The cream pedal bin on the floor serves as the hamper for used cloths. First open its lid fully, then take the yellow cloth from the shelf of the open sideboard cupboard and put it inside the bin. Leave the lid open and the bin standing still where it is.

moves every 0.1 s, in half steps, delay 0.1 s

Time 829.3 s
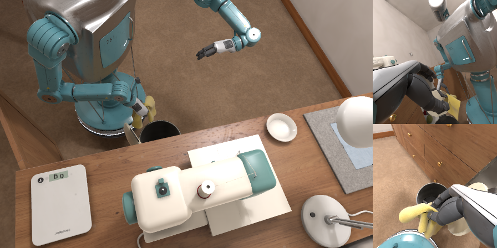C564 R468773398501585552561541432002t516540623i521557625m504557624e376727388 L535715439433574501561554558070t515496624i521411625m504411625e532676492

R573544446462502503500e579514465
R569548446462502501500t501515494e576506461
R561558454467500500500e568502471
R546572461474498501500e560498471
R528580476482498501500e546498483
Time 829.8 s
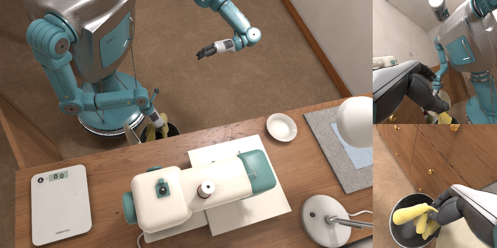C564 R486787383499597523560519422002t516540623i521557625m504558624e397730378 L535715439433574501561554558070t515496624i521411625m504411625e532676492

R514584487490496502500e532500498
R504584499e525502512
R500584500498496500500e525500514
R498584502498496500500
R500582500498496500500
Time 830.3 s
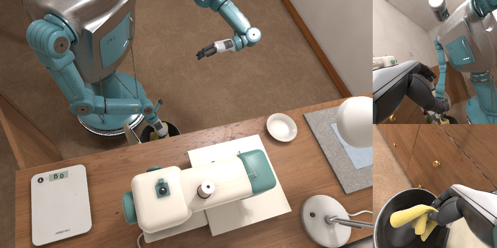C564 R489810380496599515562514423002t516540623i521557625m504558624e407730378 L535715439433574501561554558070t515496624i521411625m504411625e532676492

R500582500500496500500
R500580500498496500500
R498570502498496500500
R498554502
R498530498
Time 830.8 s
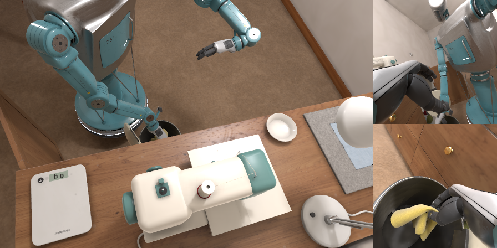C564 R489830380496599514565514425002t516540623i521557625m504558624e422728385 L535715439433574501561554558070t515496624i521411625m504411625e532676492

R498510498
hold
hold
hold
hold
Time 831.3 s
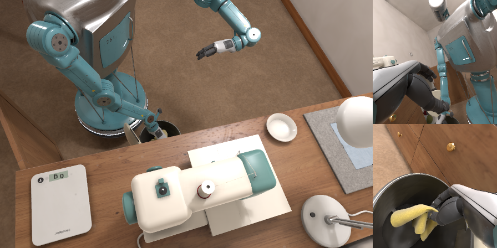C564 R489832380496599514565514425002t516540623i521557625m504558624e428726387 L535715439433574501561554558070t515496624i521411625m504411625e532676492

hold
hold
hold
hold
hold
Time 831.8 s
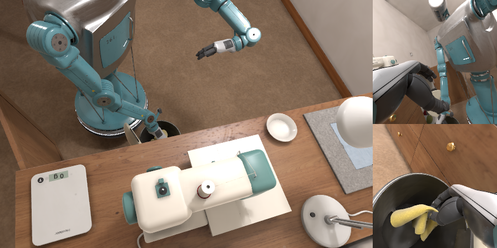C564 R489832380495599514565514425002t516540623i521557625m504558624e428726387 L535715439433574501561554558070t515496624i521411625m504411625e532676492

hold
hold
hold
hold
hold
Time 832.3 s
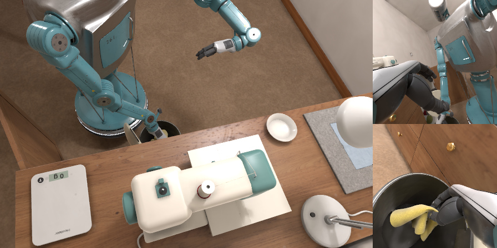C564 R489832380495599514565514425002t516540623i521557625m504558624e428726387 L535715439433574501561554558070t515496624i521411625m504411625e532676492

hold
hold
hold
hold
hold
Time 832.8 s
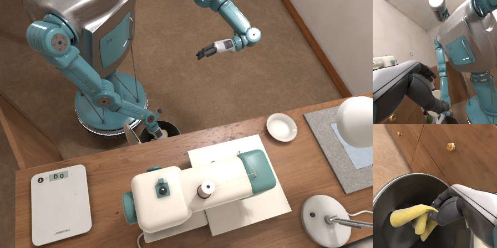C564 R489832380495599514565514425002t516540623i521557625m504558624e428726387 L535715439433574501561554558070t515496624i521411625m504411625e532676492

hold
hold
hold
hold
hold
